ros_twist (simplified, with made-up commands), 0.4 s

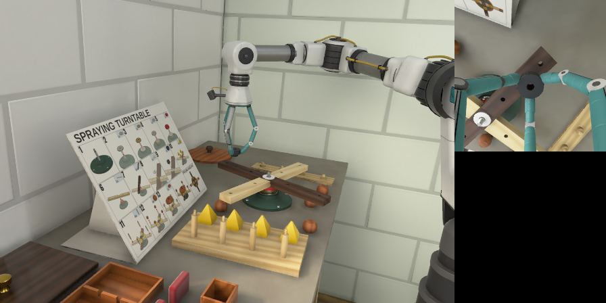R 579 -294 923, 1 0 -100, -30 -96 0, 30, tips 0 -22 198, 19 11 199, -19 11 199. Base. Camera 425 805 1270, 15 -94 -30, -98 -18 5

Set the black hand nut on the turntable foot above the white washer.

twist: {linear: {x: -0.183, y: 0.120, z: -0.005}, angular: {x: 0.00, y: 0.00, z: 0.00}}
gripper: {position: 0.016}
thumb: {thumb_x: 0.000, thumb_y: 0.000, thumb_z: 0.000}
index: {index_x: 0.000, index_y: 0.000, index_z: 0.000}
middle: {middle_x: 0.000, middle_y: 0.000, middle_z: 0.000}
cmd_vel: {linear: {x: 0.000, y: 0.000}, angular: {z: 0.000}}
